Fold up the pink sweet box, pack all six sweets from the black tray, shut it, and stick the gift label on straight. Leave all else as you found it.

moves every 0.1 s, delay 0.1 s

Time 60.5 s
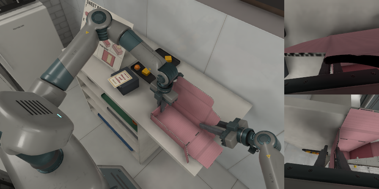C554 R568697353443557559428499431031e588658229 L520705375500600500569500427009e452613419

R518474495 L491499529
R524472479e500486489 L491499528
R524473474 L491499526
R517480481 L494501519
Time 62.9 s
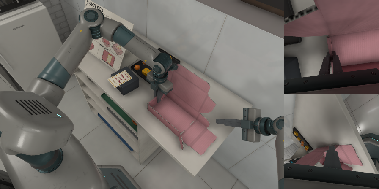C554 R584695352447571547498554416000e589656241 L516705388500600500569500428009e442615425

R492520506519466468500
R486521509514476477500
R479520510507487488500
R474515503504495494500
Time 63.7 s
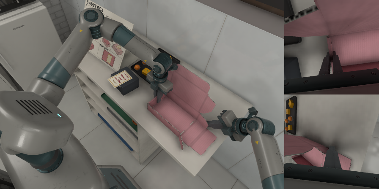C554 R573706354462579547557561445000e589661238 L516705388500600500569500427009e442615425

R472498492503501485500
R471499498500501484500
R472498503497502485500
R473498509494503488500
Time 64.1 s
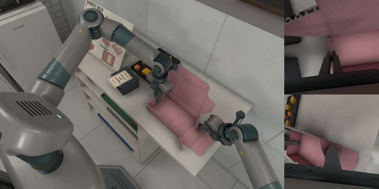C554 R565706351476582552566553446000e589658232 L516705388500600500568500427009e442616425

R476498514493503490500
R479499519493502493500
R483499523495501495500
R489500525497501497500
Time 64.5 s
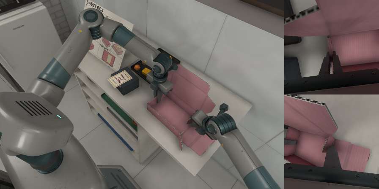C554 R556706355489588546570540441000e590655244 L516705388500600500568500427009e442616425

R494500526
R498500524
R502499520500500500500
R502499513
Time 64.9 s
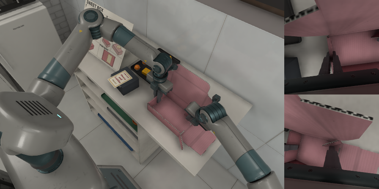C554 R554706364492590544571536439000e589654255 L516705388500600500569500428009e442616425

hold
hold
R497499498500500500500 L499500499500500500500
R486497485496500505500
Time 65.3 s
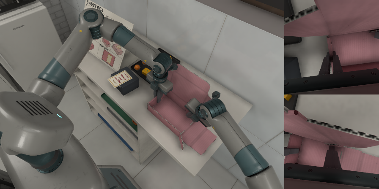C554 R555706367491590543571536439000e589654258 L516705388500600500569500428009e442616425

R476495469493500509500
R477493455490500513500
R487494448489500514500
R506496447489500515500
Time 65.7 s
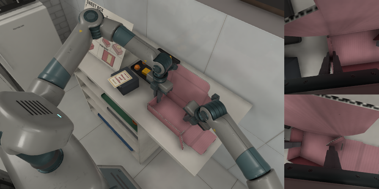C554 R548705357482591536567538436000e590654252 L516705388500600500569500428009e442616425

R521497448489500516500e500498461
R528499448488500516500
R525499447489500515500
R511500445492499510500
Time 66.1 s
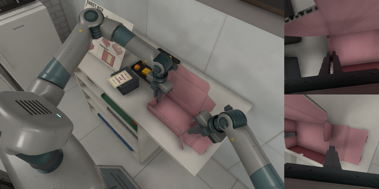C554 R554704341468591526560541431000e590653240 L516705388500600500569500428009e442615425

R494500445
R474500451
R462500461
R468500476
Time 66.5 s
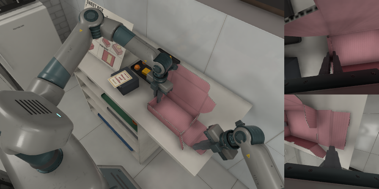C554 R554704323460589520557542429000e588654225 L516705388500600500569500428009e442615425

R481499489
R493499497
hold
hold
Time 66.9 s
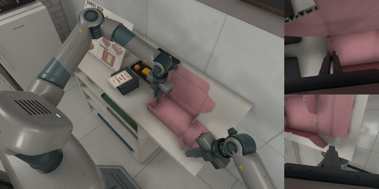C554 R546705317460589520557541429000e587654220 L516705388500600500569500428009e443615425

hold
R479499500e502498504
R462500502e503499513
R462502517e506502529
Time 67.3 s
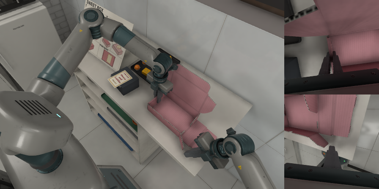C554 R543705317460589520557541429000e587654220 L516705388500600500569500428009e443615425

R478503533e507505541
R502504532e505505533
R518502522e502504518
R527500512e501501504
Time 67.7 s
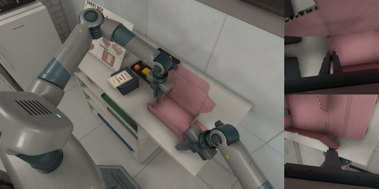C554 R537706325460589519557541429000e589654231 L516705388500600500569500428009e443615425

R528499510
R525499513
R521498518
R516498522
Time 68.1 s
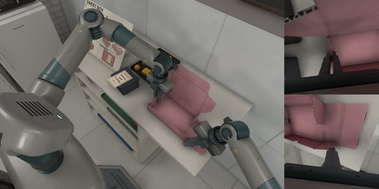C554 R547706330459589519557541429000e589654233 L516705388500600500569500428009e442616425

R511498525
R505498528
R500498529
R493498528
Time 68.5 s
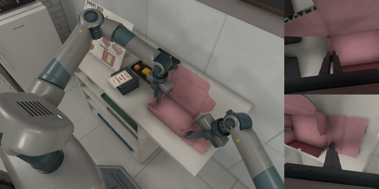C554 R551706339459589519557541429000e590655243 L516705388500600500570500428009e442616425

R487499526
R482501524
R478503522e498502526
R473503516e498501522
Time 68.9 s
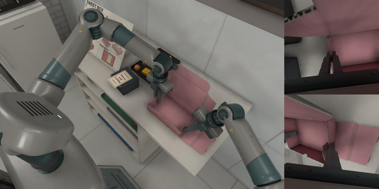C554 R547706347460589519557541429000e590655250 L516705388500600500569500428009e442616425

R470502510e498502517
R473502504e499502510
R477501501
R486500499
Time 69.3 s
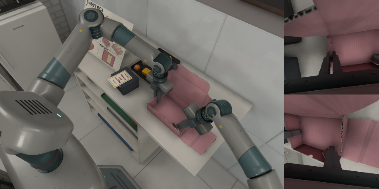C554 R537707351460589519557541429000e589656257 L516705388500600500569500428009e442615425

hold
hold
R501498499
R512490497
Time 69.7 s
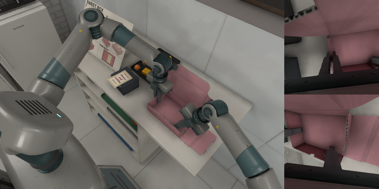C554 R535707350460589519557541429000e589656257 L516705388500600500569500428009e442615425

R524480494
R532469489
R529463485502500499500
R514458493510497495500
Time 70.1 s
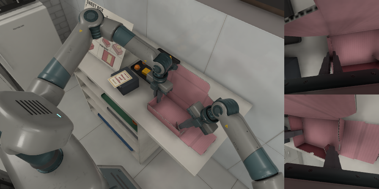C554 R543700348460589520557541429000e589653254 L516705388500600500569500428009e442615425

R495456506519493489500
R476465520526491485500
R464476528529490483500e500497501
R458488532530490483500e499504508
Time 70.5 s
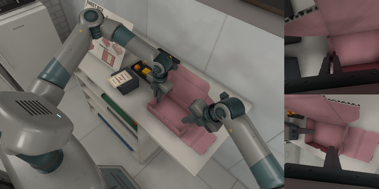C554 R542687350469588537568547444000e590648248 L516705388500600500569500428009e442615425

R455493532530489483500
R454496532530489484500
R453497532530489484500
R454498533530489484500
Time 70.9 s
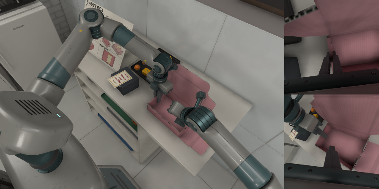C554 R527685362480576562583547470000e590650252 L516705388500600500569500428009e443615425

R456500535529490485500
R459506540521493490500
R464512543
R476510533
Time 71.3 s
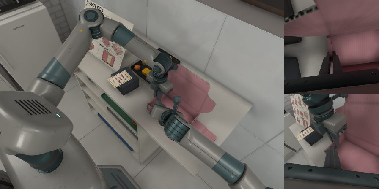C554 R513686374483558580592539492000e587663263 L516705388500600500569500428009e443615425

R487506518
hold
hold
hold
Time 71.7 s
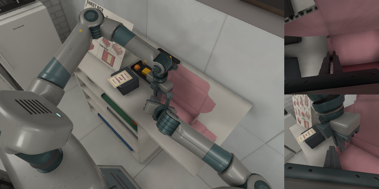C554 R508689381483556581592538493000e584668274 L516705388500600500569500428009e443615425

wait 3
R500500499
hold
hold
R500499499
hold
hold
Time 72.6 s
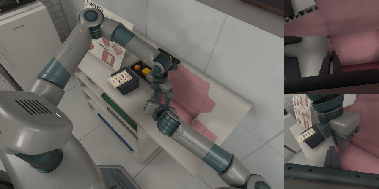C554 R509689381483556581592538493000e584669273 L516705388500600500569500428009e443615425

hold
R499505500 L500501500500500500507
R499511500e499507498
R499515499e499510496 L500502500
R500515499e498511496 L500503500
